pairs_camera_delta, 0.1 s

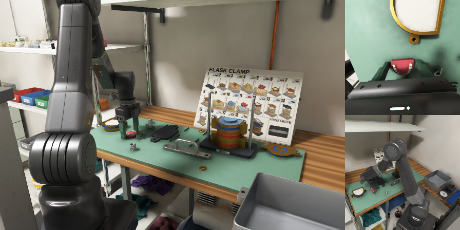R -182 75 1077, 2 94 33, 48 -30 83, 75. Base. Camera 448, -2 -94 -33

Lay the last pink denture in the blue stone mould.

position x=+0 y=+2 z=+0
